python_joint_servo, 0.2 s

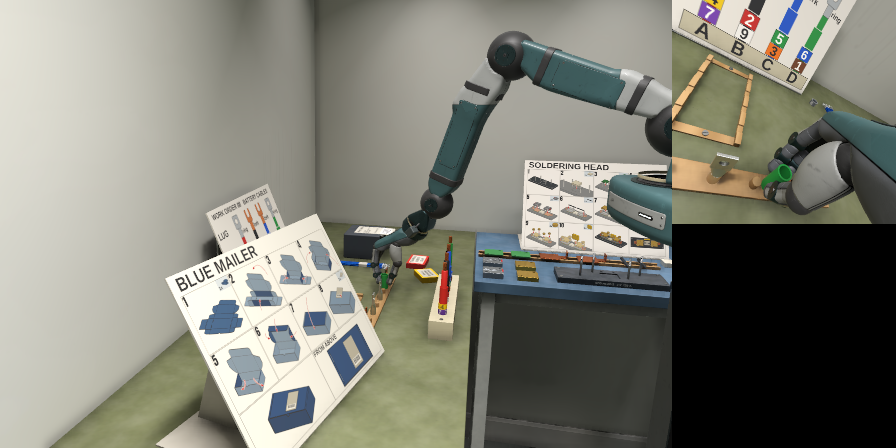R joints 30 62 100 -19 10, 573 -276 858, 7 8 -99, 78 -62 0, 9, tips 15 35 124, 24 60 126, 6 60 125. Torso joints 778. Base. Camera 657 1064 1339, 3 -97 -25, -100 -3 0
arm.servo_j([0.530, 1.079, 1.743, -0.334, 0.175])
arm.gripper.move(0.009)
arm.move_thumb(0.015, 0.035, 0.124)
arm.move_index(0.024, 0.060, 0.126)
arm.move_middle(0.006, 0.060, 0.125)
torso.move(0.778)
base.move(0.000, 0.000, 0.000)

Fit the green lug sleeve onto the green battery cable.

arm.servo_j([0.532, 0.981, 1.799, -0.292, 0.174])
arm.gripper.move(0.000)
arm.move_thumb(0.016, 0.046, 0.121)
arm.move_index(0.023, 0.054, 0.124)
arm.move_middle(0.006, 0.054, 0.123)
